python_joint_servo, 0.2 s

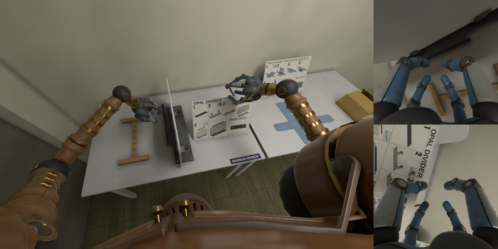R joints 98 53 -88 121 70 -56 30, 665 -400 352, 71 41 -57, 71 -41 58, 65, tips 0 -42 179, 42 0 178, 0 42 179, -42 0 179. L joints 49 49 -83 102 60 -81 65, 684 92 188, 14 -38 -91, -95 -32 -1, 46, tips 0 32 179, 33 0 179, 0 -33 179, -33 0 179. Torso joints 541. Base. Head -11 56. Camera 105 -14 923, 54 -10 -84, -19 -98 0
right.servo_j([1.709, 0.919, -1.543, 2.120, 1.224, -0.975, 0.530])
right.gripper.move(0.065)
right.move_thumb(0.000, -0.042, 0.179)
right.move_index(0.042, 0.000, 0.178)
right.move_middle(0.000, 0.042, 0.179)
right.move_ring(-0.042, 0.000, 0.179)
left.servo_j([0.855, 0.853, -1.448, 1.788, 1.043, -1.420, 1.130])
left.gripper.move(0.046)
left.move_thumb(0.000, 0.032, 0.179)
left.move_index(0.033, 0.000, 0.179)
left.move_middle(0.000, -0.033, 0.179)
left.move_ring(-0.033, 0.000, 0.179)
torso.move(0.541)
base.move(0.000, 0.000, 0.000)
head.move(-0.191, 0.986)

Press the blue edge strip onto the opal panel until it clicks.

right.servo_j([1.708, 0.920, -1.542, 2.120, 1.225, -0.975, 0.530])
left.servo_j([0.783, 0.781, -1.370, 1.616, 1.086, -1.374, 1.176])
left.gripper.move(0.045)
left.move_index(0.032, 0.000, 0.179)
